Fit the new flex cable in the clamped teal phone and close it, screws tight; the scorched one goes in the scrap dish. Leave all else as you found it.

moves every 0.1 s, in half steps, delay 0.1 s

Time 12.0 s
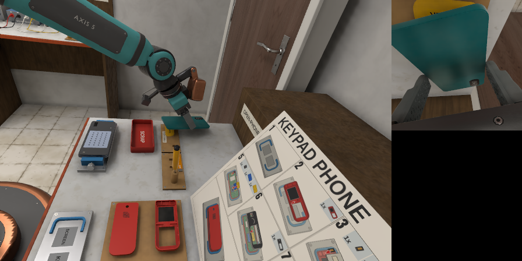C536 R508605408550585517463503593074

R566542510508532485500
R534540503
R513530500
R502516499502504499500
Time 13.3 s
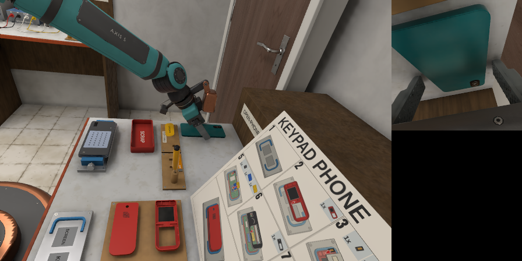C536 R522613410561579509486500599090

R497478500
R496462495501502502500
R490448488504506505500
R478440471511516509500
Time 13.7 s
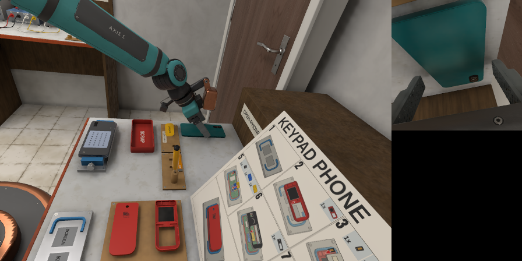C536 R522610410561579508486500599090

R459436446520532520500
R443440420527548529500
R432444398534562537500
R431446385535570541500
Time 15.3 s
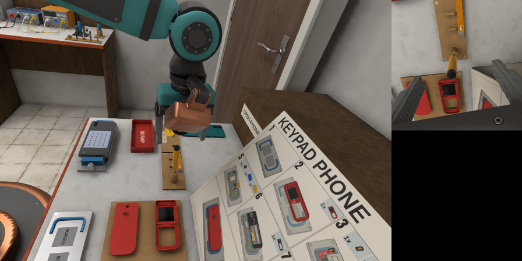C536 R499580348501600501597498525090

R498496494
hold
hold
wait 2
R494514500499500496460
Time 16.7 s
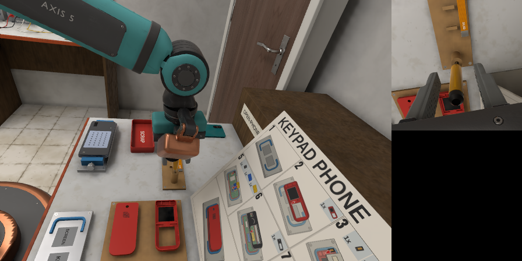C536 R498597347504600500597496523046

hold
R499506498
hold
hold
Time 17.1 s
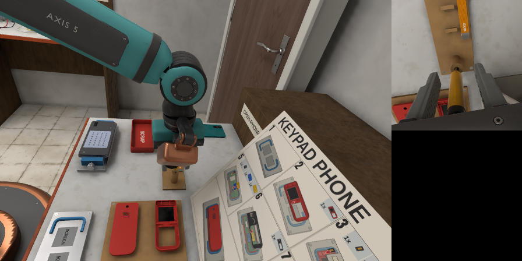C536 R499601347504600500597496523046

hold
R497498500500500500460
R498498501500500500460
R498498501500500500463
hold
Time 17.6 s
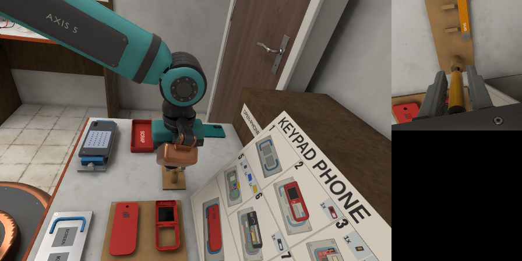C536 R498601347504600500597496523016

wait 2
R497486500
R497468500
R496448498
R496432498
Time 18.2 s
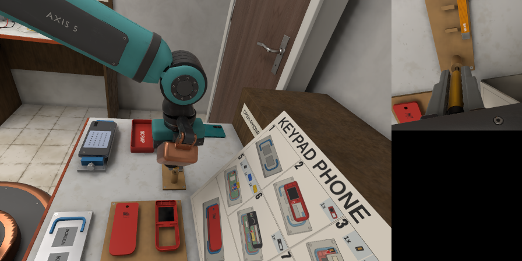C536 R498600347504600500597496523014

R487428500500506500500
R471434503500514500500
R442448510501532502500
R406462517503552503500
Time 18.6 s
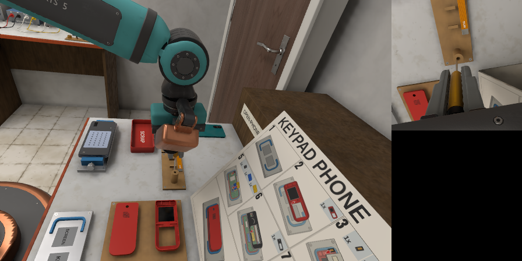C536 R497590347504600500598496520014

R379476521503568503500
R360488524503578503500
R353494525503584503500
R349496526503586503500
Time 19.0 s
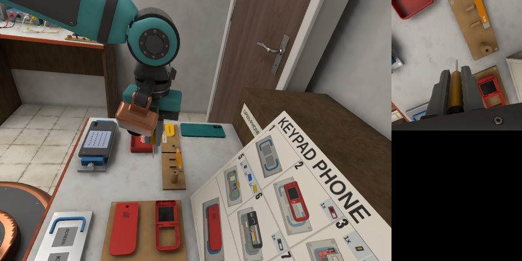C536 R481585350504600500599496489014

R349496526504586505500
R349496526502586506500
R356504525502582506500
R368516523501576504500
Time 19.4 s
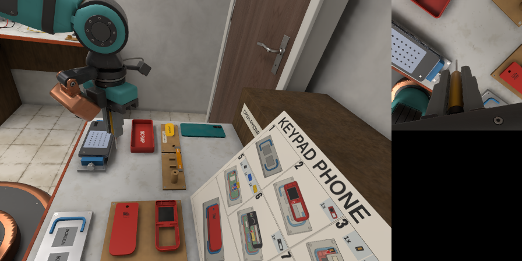C536 R458585354502600500584498445014

R394528517501560504500
R431540511500538503500
R463538505501520502500
R484526503
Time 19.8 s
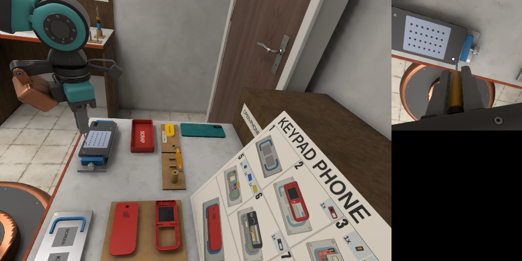C536 R440588357500600500559500419014

R493512501
hold
hold
hold
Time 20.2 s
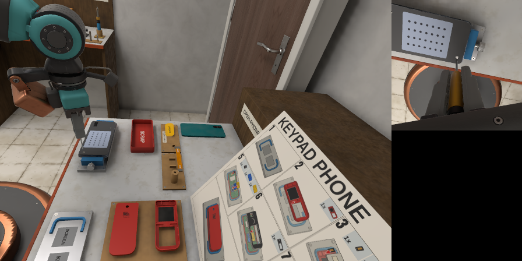C536 R438592357500600500556500417014

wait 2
R500506500
R500514500
R500520500
R499518498500492500500
R499510498500456500500
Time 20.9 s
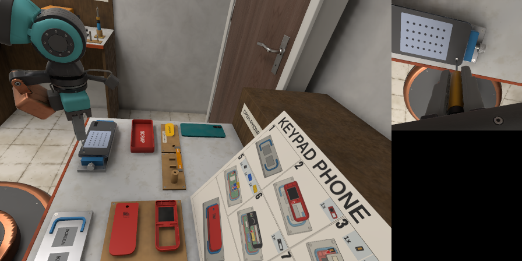C536 R438594357500600500556500417014

R499506498500412500500
R499506498498376501500
R499506498499358498500
R499506498499352498500
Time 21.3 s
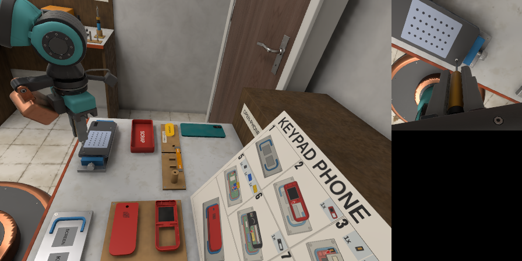C536 R438594357500600501581501442014

R499506498499350498500
R499506498499348498500
R500506500499348498500
R500506500499348498500
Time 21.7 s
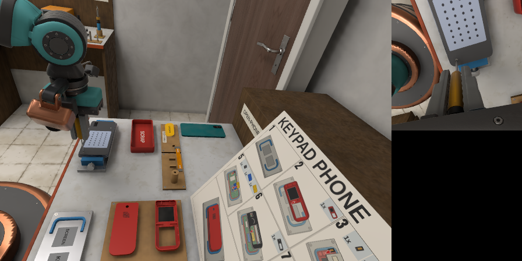C536 R438594357500600500598500518014

R500506500499350498500
R500506500500350500500
R500506500500350500500
R500506500500350500500
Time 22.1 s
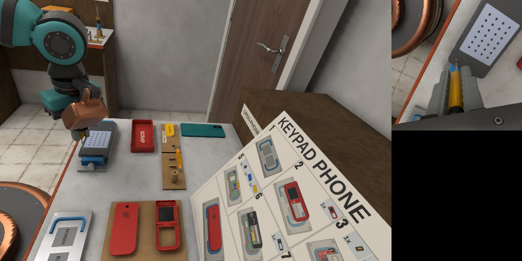C536 R438594357500600500554500584014

R499506498500350497500
R499506498502350499500
R497506500502348499500
R498506501500348500500
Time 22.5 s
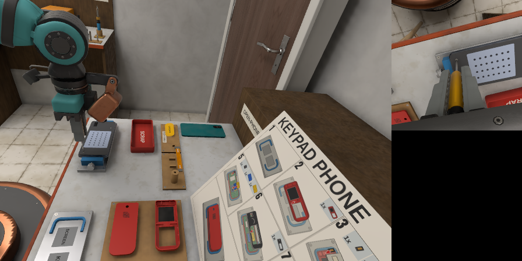C536 R438594357500600500477500597014

R498506501499348498500
R498506501500350500500
R497506500502350499500
R499506498502350499500
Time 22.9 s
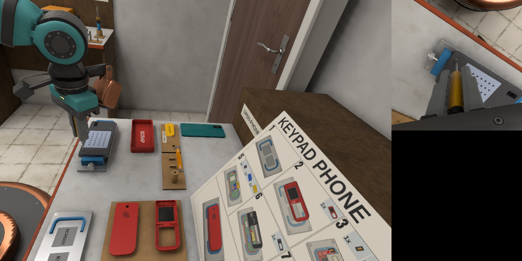C536 R438594357500600499413500550014

R497506500500350500500
R497506500500350500500
R497506500498348501500
R499506498500348500500
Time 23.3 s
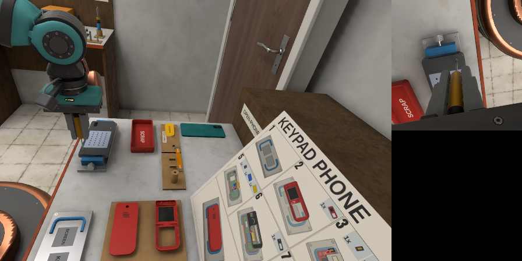C536 R438594357500600500404500471014

R499506498500348500500
R499506498500350500500
R499506498498350501500
R499506498497370500500
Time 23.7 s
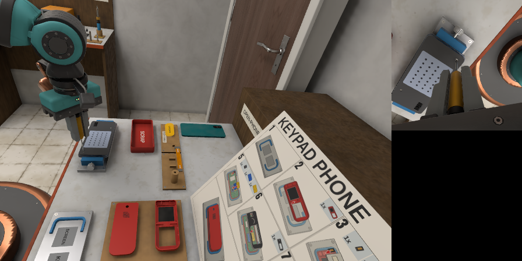C536 R438594357500600501455501411014

R497506500497412500500
hold
hold
R499506498500494500500
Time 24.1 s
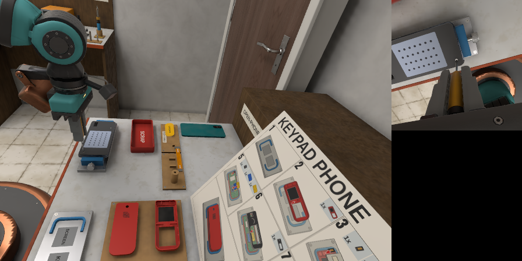C536 R438594357500600500510500401014

hold
hold
hold
R499500498
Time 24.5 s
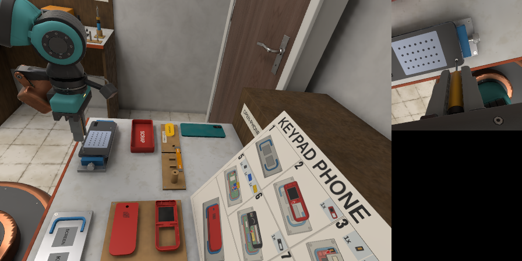C536 R438594357500600500513500401014

R500494500500508500500
R500492500500546500500
R498492501500588500500
R497494500500624500500
R497496500500640500500
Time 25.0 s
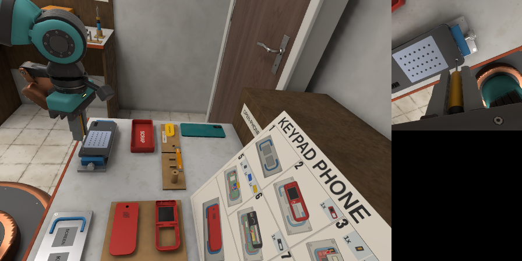C536 R438593357500600500486500401014

R497496500500646500500
R498498501500646500500
R498498501500648500500
R500498500500648500500
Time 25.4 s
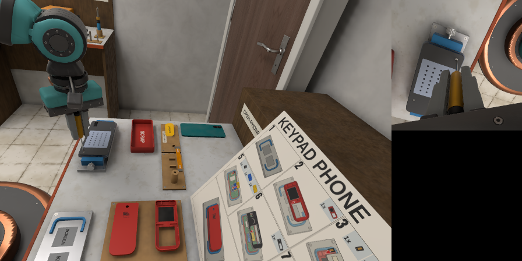C536 R438593357500600500420500440014

R500498500502648499500
R499498498502648499500
R497498500502648499500
R497498500500648500500
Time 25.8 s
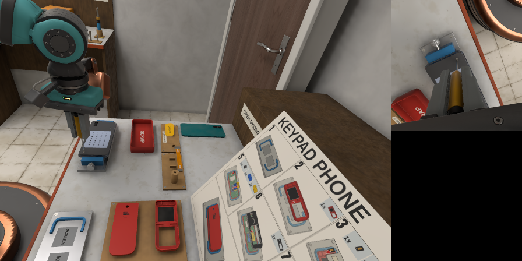C536 R438593357500600500401500516014

R497498500500648500500
R499498498500648500500
R499498498500648500500
R499498498500648500500
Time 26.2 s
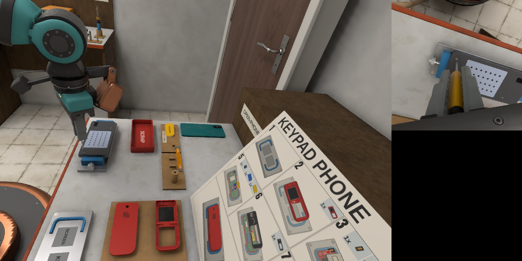C536 R438593357500600500443500582014

R497498500500648500500
R497498500498648501500
R497498500498648501500
R500498500498650501500
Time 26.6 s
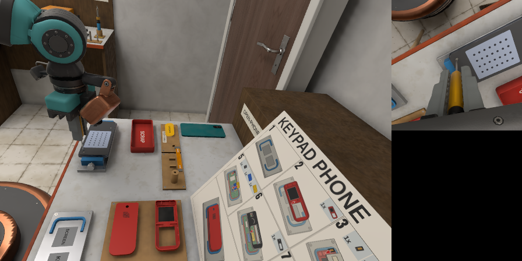C536 R438593357500600500520500598014

R500498500500650500500
R497498500499648498500
R497498500499648498500
R497498500500646500500
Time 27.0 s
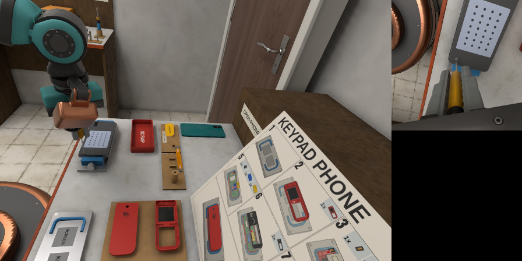C536 R438593357500600500585500553014

R497502500500612500500
R497508500
R497510500500494500500
R498508501500430500500
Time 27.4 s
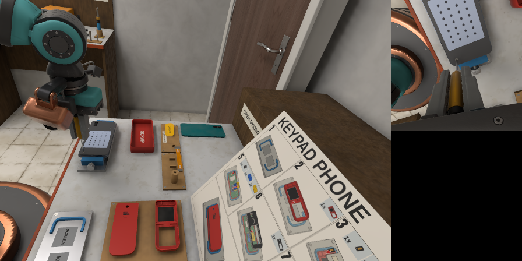C536 R438594357500600500600500498014

R500506500500384500500
R500506500500360500500
R498506501500352500500
R498506501500350500500
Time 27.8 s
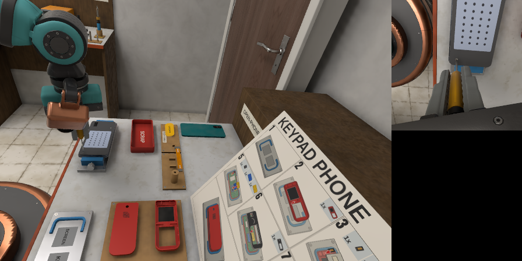C536 R438594357500600500585500553014

R498506501500350500500
R497506500500350500500
R497506500501348502500
R497506500500348500500
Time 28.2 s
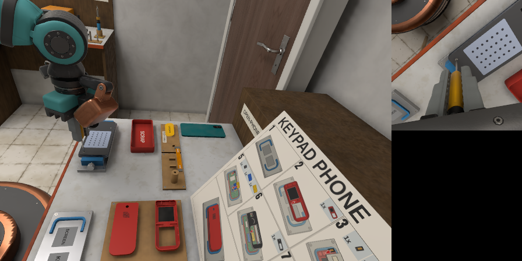C536 R438594357500600500521500598014

R497506500500348500500
R497506500500350500500
R497506500498350501500
R497506500498350501500
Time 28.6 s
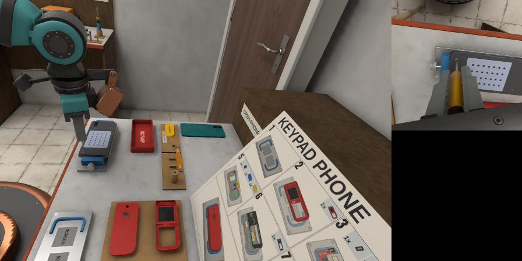C536 R438594357500600500444500583014

R497506500498348501500
R499506498500348500500
R499506498500348500500
R499506498500350500500
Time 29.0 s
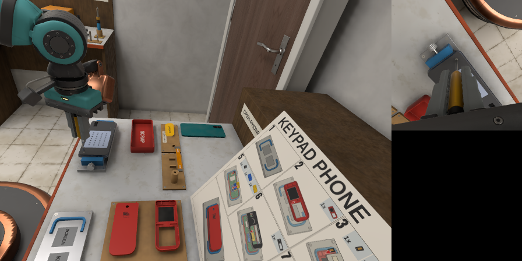C536 R438594357500600500401500516014

R499506498498350501500
R499506498500350500500
R499506498499348498500
R499506498499348498500
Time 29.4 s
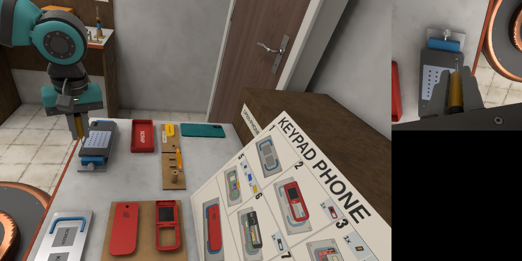C536 R438594357499600501420500440014

R499506498499348498500
R499506498499350498500
R499506498500378500500
R500506500500422500500
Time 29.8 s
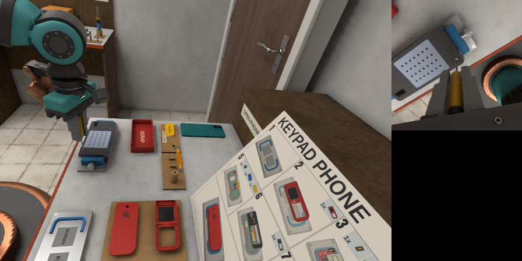C536 R438594357500600500488500401014

R500506500
hold
R500506500499494498500
hold
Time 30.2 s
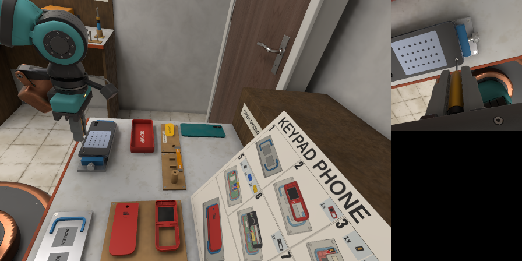C536 R438594357499600500512500401014

hold
R500500500
R500494500500506500500
R500492500500544500500
R497492500500588500500
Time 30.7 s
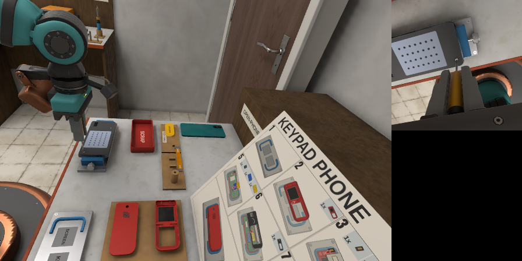C536 R438594357499600500511500401014

R497494500500624500500
R497496500500640497500
R500498500500646497500
R500498500502646499500
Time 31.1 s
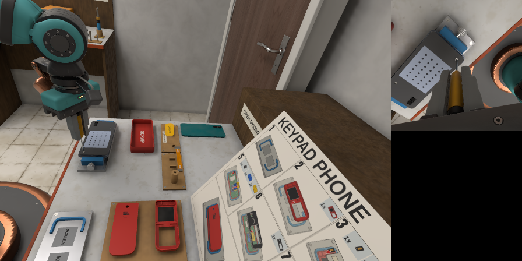C536 R438593357500600500450500414014

R498498501500648500500
R498498501500648500500
R497498500500648500500
R499498498500648500500
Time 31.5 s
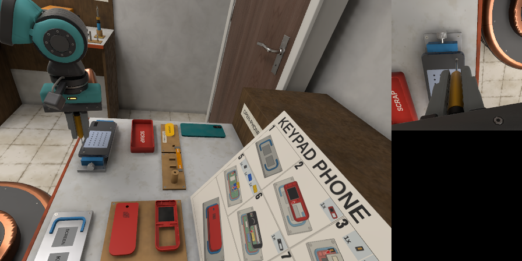C536 R438593357500600500403500476014

R499498498502648499500
R500498500500648500500
R498498501499648498500
R497498500500648500500
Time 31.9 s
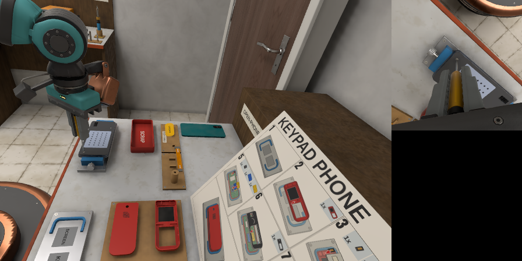C536 R438593357500600500416500554014

R497498500499648498500
R499498498500648500500
R499498498500648500500
R499498498500650500500
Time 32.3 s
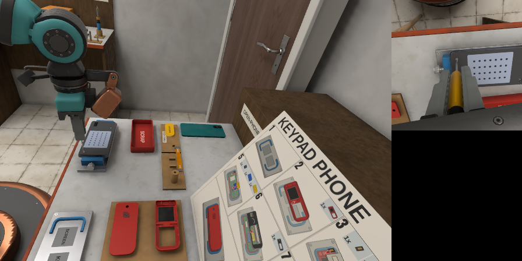C536 R438593357500600500480500598014

R497498500500650500500
R497498500500648500500
R497498500500648500500
R497498500498648501500
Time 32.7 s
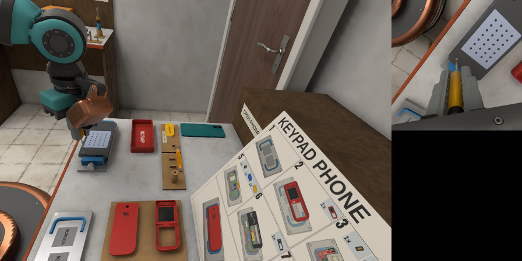C536 R438593357500600500557500582014

R497498500498648501500
R497498500498646501500
R497502500500612500500
R497508500
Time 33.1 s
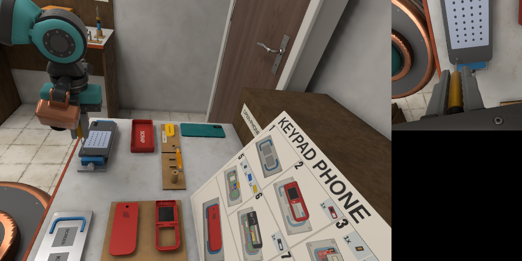C536 R438593357500600500599500516014

R500510500500494500500
R500508500500430500500
R500506500500384500500
R500506500500360500500
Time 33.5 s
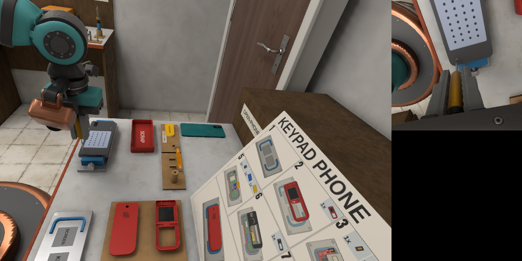C536 R438594357499600500598501518014

R498506501502352499500
R498506501502350499500
R498506501502350499500
R498506501502350499500
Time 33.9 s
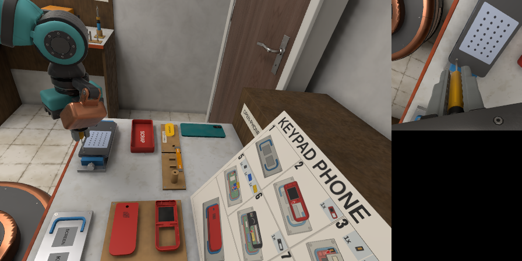C536 R438594357500600500557500582014

R498506501500348500500
R497506500500348500500
R497506500500348500500
R497506500500350500500
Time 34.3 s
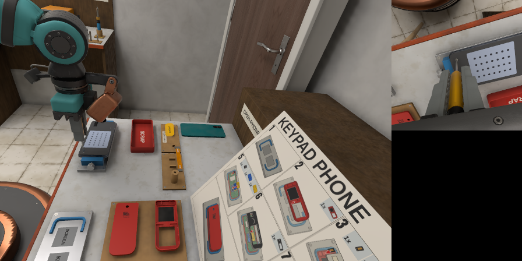C536 R438594357500600500480500598014

R499506498500350500500
R499506498500350500500
R499506498500348500500
R497506500500348500500
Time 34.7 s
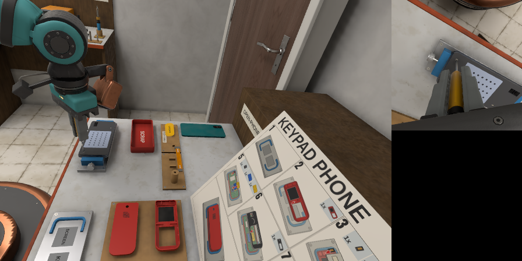C536 R438594357500600500416500554014

R497506500500348500500
R499506498500350500500
R499506498500350500500
R499506498498350501500
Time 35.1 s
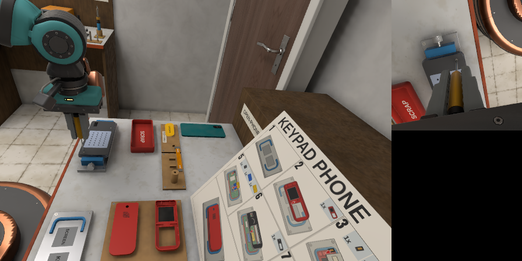C536 R438594357500600500403500476014

R499506498498348501500
R499506498498348501500
R499506498500348500500
R499506498500350500500
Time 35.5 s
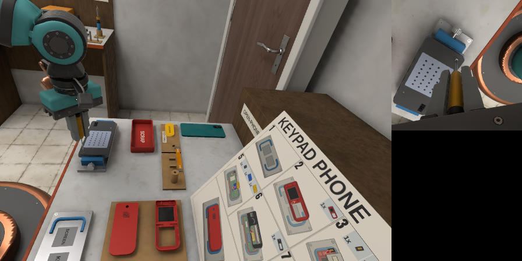C536 R438594357500600500450500413014

R499506498499378498500
R497506500499422498500
hold
hold
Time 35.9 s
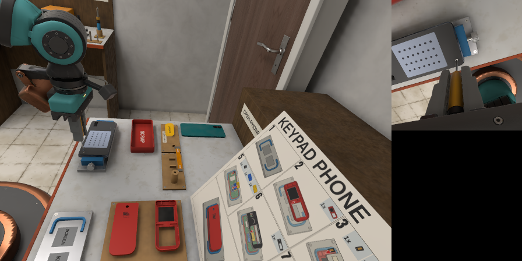C536 R438594357500600500509500400014

R500506500498494501500
hold
hold
R499498498
